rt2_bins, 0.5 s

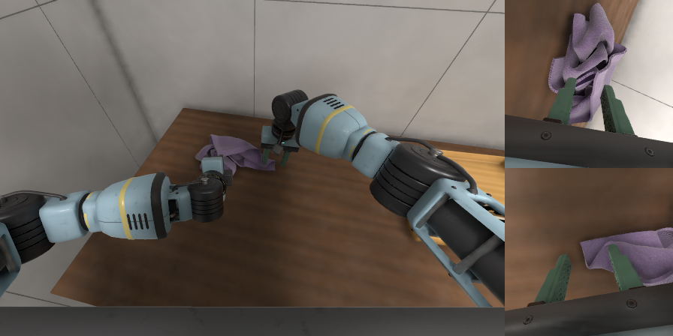R 631 -70 40, 1 11 -99, 5 99 12, 48. L 579 97 77, 87 2 -50, 50 3 87, 33. Base. Head 0 50. Camera 164 0 561, 64 0 -77, 0 -100 0

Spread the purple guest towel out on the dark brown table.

0 128 133 112 128 128 125 183 163 130 126 128 128 131 179 128 128 128 128 128
